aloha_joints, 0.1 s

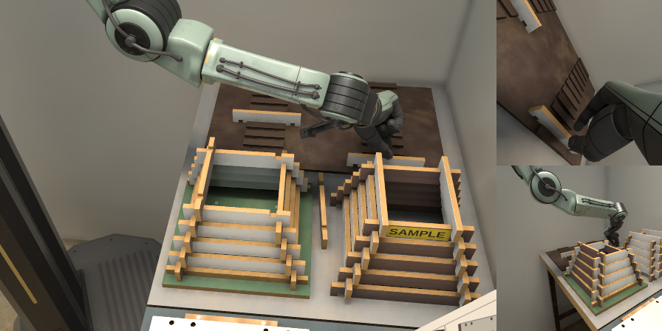R joints 34 24 56 45 -60 -118, 668 -247 68, 42 -27 -87, 54 84 0, 1, tips 20 42 148, 21 71 150, 8 52 90, -13 48 79. Torso joints 835. Base. Camera 160 -864 818, 22 65 -73, 94 -34 -2
[0.593, 0.422, 0.970, 0.779, -1.041, -2.056, 0.01, 0.020, 0.042, 0.148, 0.021, 0.071, 0.150, 0.008, 0.052, 0.090, -0.013, 0.048, 0.079, 0.835, 0.000, 0.000, 0.000]

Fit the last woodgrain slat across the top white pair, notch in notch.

[0.593, 0.429, 0.939, 0.789, -1.024, -2.074, 0.01, 0.020, 0.042, 0.148, 0.021, 0.071, 0.150, 0.008, 0.052, 0.089, -0.013, 0.049, 0.079, 0.835, 0.000, 0.000, 0.000]
